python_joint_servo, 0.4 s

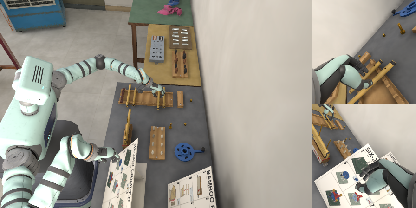R joints 114 93 -64 134 119 -94 89, 448 -202 238, 0 0 -100, 98 19 0, 19, tips 12 24 104, 18 55 105, 3 56 105. L joints 70 66 -45 89 74 -70 58, 684 294 61, 12 0 -99, -99 6 -12, 19, tips 12 -23 104, 18 -55 105, 4 -55 105. Torso joints 138. Base. Camera 594 -561 1063, 6 62 -78, 100 -3 5
right.servo_j([1.989, 1.623, -1.111, 2.335, 2.083, -1.635, 1.549])
right.gripper.move(0.019)
right.move_thumb(0.012, 0.024, 0.104)
right.move_index(0.018, 0.055, 0.105)
right.move_middle(0.003, 0.056, 0.105)
left.servo_j([1.225, 1.151, -0.789, 1.558, 1.291, -1.223, 1.004])
left.gripper.move(0.019)
left.move_thumb(0.012, -0.023, 0.104)
left.move_index(0.018, -0.055, 0.105)
left.move_middle(0.004, -0.055, 0.105)
torso.move(0.138)
base.move(0.000, 0.000, 0.000)

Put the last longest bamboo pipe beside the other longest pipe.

right.move_middle(0.003, 0.055, 0.105)
left.servo_j([1.227, 1.148, -0.790, 1.561, 1.289, -1.227, 1.010])
left.move_thumb(0.012, -0.024, 0.104)
